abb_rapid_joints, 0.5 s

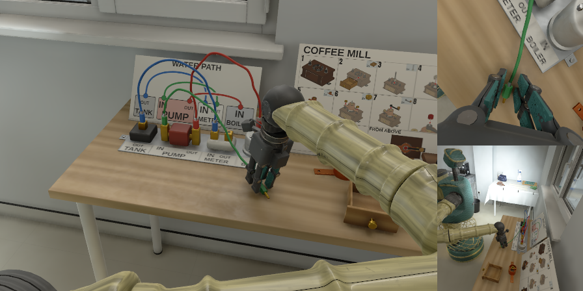R joints 145 83 33 114 95 71 -4, 630 -510 31, 20 13 -97, 54 -84 0, 26. Torso joints 454. Camera -114 -459 619, 83 6 -55, 8 -100 1
MoveAbsJ [144.7,82.6,32.9,114.5,95.4,71.3,-4.3], vmax, fine, tool0;
g_MoveTo 25.6;
Set_torso [453.7];

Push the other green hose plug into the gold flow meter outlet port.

MoveAbsJ [144.0,82.3,32.6,114.5,95.0,70.0,-4.1], vmax, fine, tool0;
